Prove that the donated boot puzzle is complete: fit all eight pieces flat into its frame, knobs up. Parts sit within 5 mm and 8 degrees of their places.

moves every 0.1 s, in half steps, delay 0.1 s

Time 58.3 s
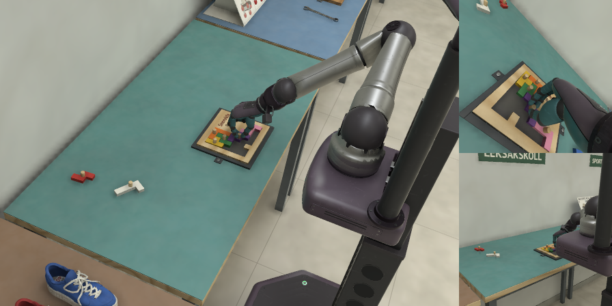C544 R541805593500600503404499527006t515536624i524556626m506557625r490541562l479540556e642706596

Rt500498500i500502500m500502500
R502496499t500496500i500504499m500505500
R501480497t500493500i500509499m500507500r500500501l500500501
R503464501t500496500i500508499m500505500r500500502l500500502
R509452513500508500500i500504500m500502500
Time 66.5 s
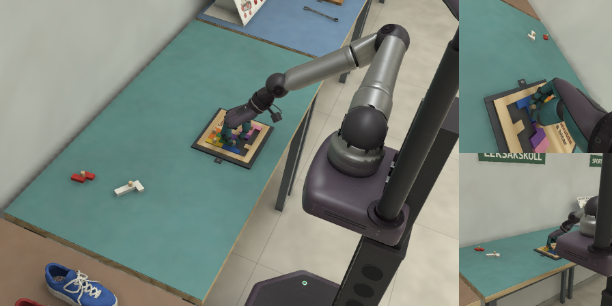C544 R537806584499600501403499476005t514536624i524556626m506556625r490541563l479540557e640710598

Rt500498500i500502500m500502500
R502496499t500496500i500505500m500505500
R501480497t500495500i500508500m500507500r500500501l500500501
R498464497i500505500m500505500r500500502l500500502
R487452487500498500500t501498500
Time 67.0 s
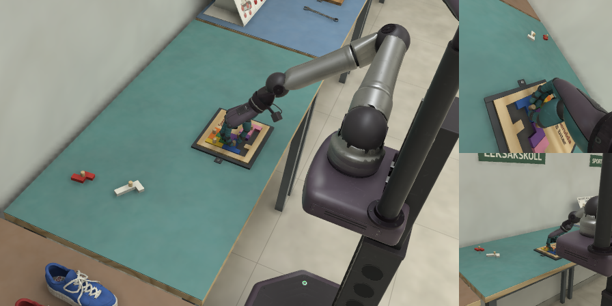C544 R537805584499600501403499476016t514531625i524563626m506562625r490541563l479540557e640710598

R469452478500496500500r500500502
R442458459500494500500l500499501
R417466442500490500500r500499501
R395476428500488500500e376474522
R379484417500486500500
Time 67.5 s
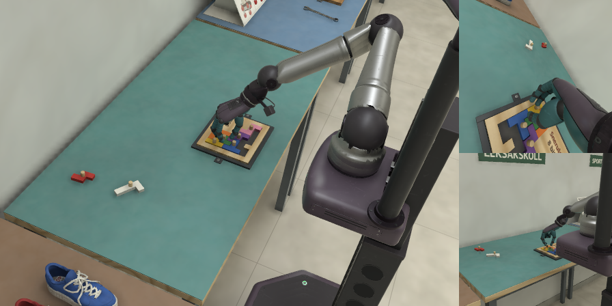C544 R528796578499600501404500472018t515530625i524563626m506563625r490540566l478539559e633703598

R371492413500486500500
R369496409500486500500e340500504
R369498409500486500500
R370498408498486501500
R369496409498484501500
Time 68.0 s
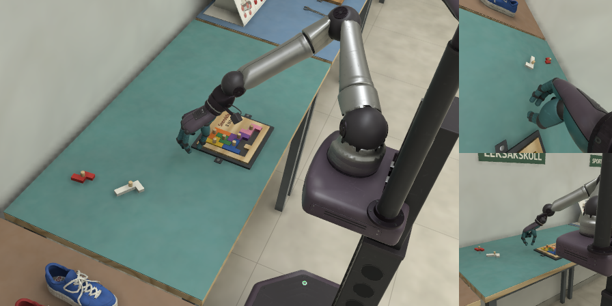C544 R502795561500600501407500463018t515530625i524563626m506563625r490540566l478539559e602701601

R369498409498484501500e359536471
R369506409500484500500e362546464
R371512410500486500500e366554456
R380520416500486500500
R393526424500488500500
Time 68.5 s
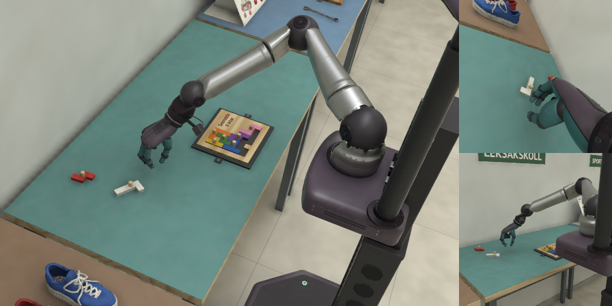C544 R475796543500600500411500453018t515530625i524563626m506563625r490540566l478539559e574708595

R417528442
R441528457499494503500
R467520476
hold
hold
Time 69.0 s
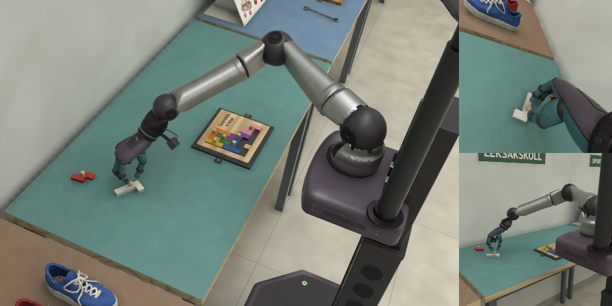C544 R461802533500600500414500449018t515530625i524563626m506563625r490540566l478539559e557717587

hold
hold
hold
hold
R504498502
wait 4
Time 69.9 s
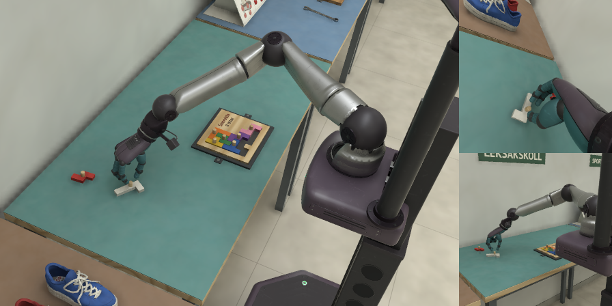C544 R461802533500600500414500449018t515530625i524563626m506563625r490540566l478539559e557718587

R503506501
R503512501
R502522499e497520499
R502524499t500506500i500494500m501496501
R502524499
R503518501t500506500i500494500m500495500
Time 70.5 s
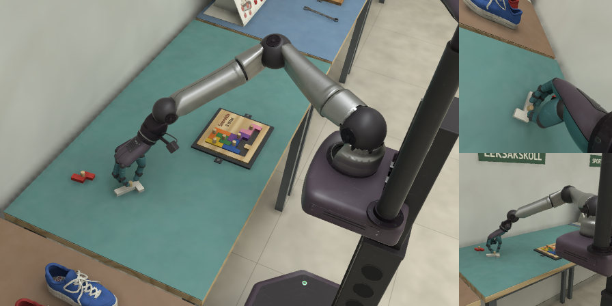C544 R461805533500600500414500449013t515533625i524560626m506562626r490540566l478539559e557720587

Rt500505500i500494500m500494500
Rt500505500i500494500m500494500
Rt500502499i499498499m500499499
Rt500503498i499498498m500499498r500500499l501500499
R502490499r500501498l501501498
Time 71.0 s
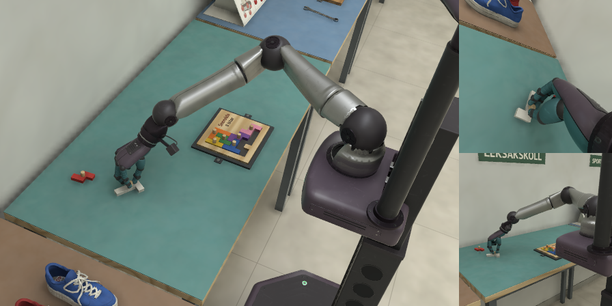C544 R461807533500600500414500449005t515536625i524555626m506557626r490540566l478539559e556721586

R503476501i499499499
R513456506500508500500m500499500r500501498
R527446516500520500500e520430506
R547444529502538499500e533392502
R563448542500552500500e537366490
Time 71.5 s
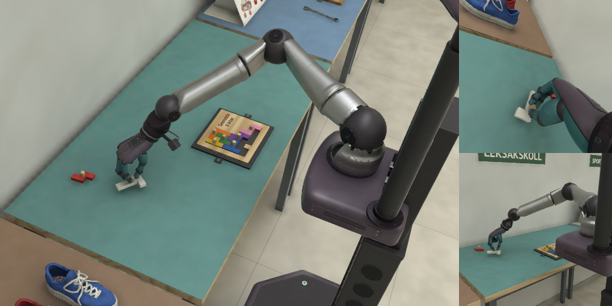C544 R463801534500600500411500454006t515536624i524556625m507558626r490541563l479540557e558716587

R578460549500560500500e544370488
R586470554499566498500e553402496
R589480556499570498500e562444514
R594486560499576498500e566476528
R597490563500582500500
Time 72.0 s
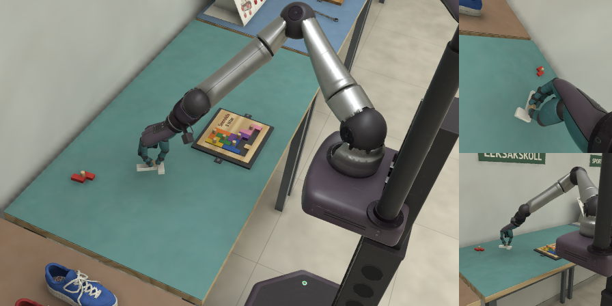C544 R478794545501600500400501494006t515536624i524556625m507558626r490541563l479540557e567694587

R600492566501584502500
R602496567501586502500
R602498567501586502500
R602500567500586500500
R603500566500586500500e540502514
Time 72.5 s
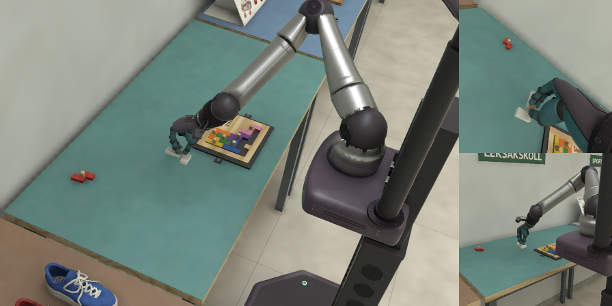C544 R498793558500600500413500549006t515536624i524556625m507558626r490541563l479540557e580692593

R604500568500584500500
R606500567501584497500
R606500567501586497500
R606500567501586497500
R606502567501586497500e541500511
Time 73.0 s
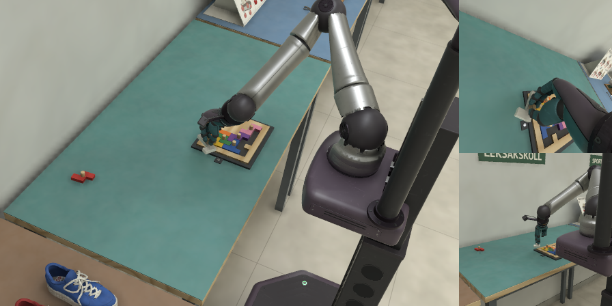C544 R518793571499600500454500589006t515536624i524556625m507558626r490541563l479540557e589692595

R606504567501586497500e545504514
R606506567499586498500e547510513
R606510567499586498500e554522517
R602512565499582498500e556528516
R593516558501576497500e554528517
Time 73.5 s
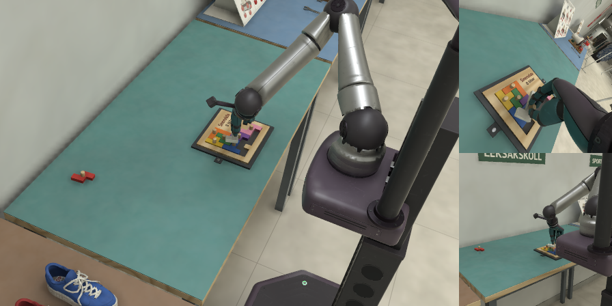C544 R539794585499600500511500599006t515536624i524556625m507558626r490541563l479540557e598692597

R577516548501562497500e541522511
R556516535501546497500
R535514520499528498500
R518508510500516500500
hold
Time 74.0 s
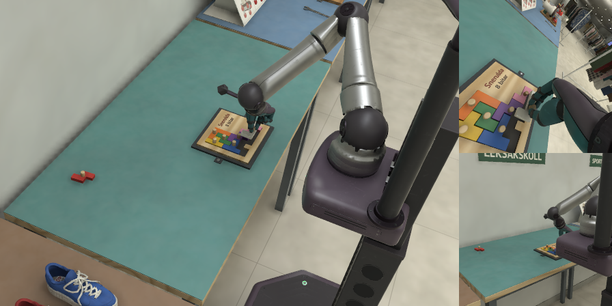C544 R551797593500600500546500589006t515536624i524556625m507558626r490541563l479540557e606697600

R504500499
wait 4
R501498497
hold
hold
R501502497499500498500
R501506497499500496500
R501510497500498493500
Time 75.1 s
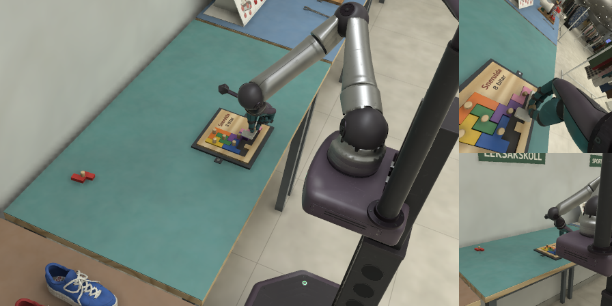C544 R552798594500600500547500588006t515536624i524556625m507558626r490541563l479540557e607697600

R499512496502498492500
R501514497500498493500
R498514497501498494500
R499514498
R501512497
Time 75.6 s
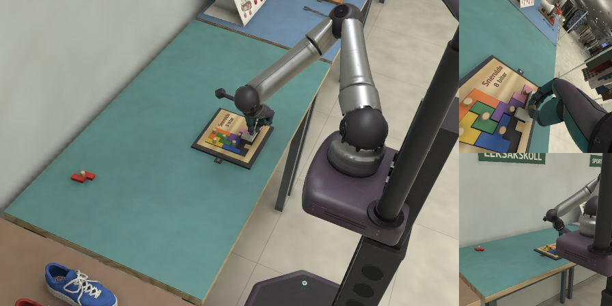C544 R552800593505600500546498589006t515536624i524556625m507558626r490541563l479540557e603699600

R502512499
R502512499
R502514499
R502514499e498516504
R502512499
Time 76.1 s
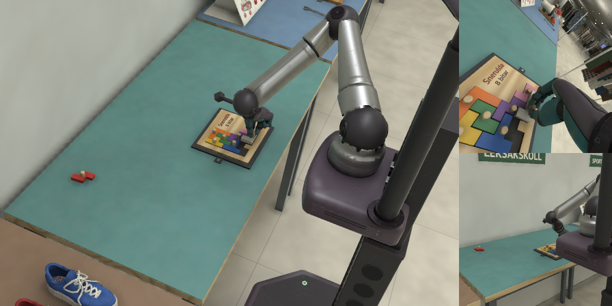C544 R551803593505600500546497589006t515536624i524556625m507558626r490541563l479540557e601701601

R502508499
R502506499
R502506499
hold
hold
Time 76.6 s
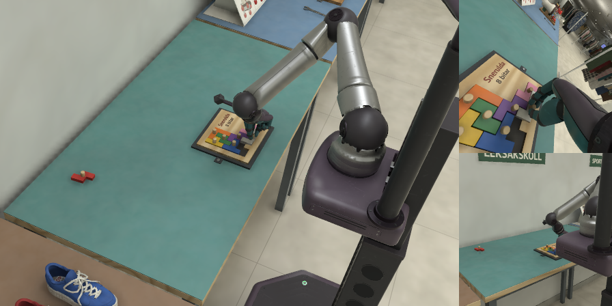C544 R551805593505600500546497589006t515536624i524556625m507558626r490541563l479540557e601703601

hold
hold
R502500499t500501500i500499500
Rt500499500i500500501m500499500
Rt500498500i500502500m500502500
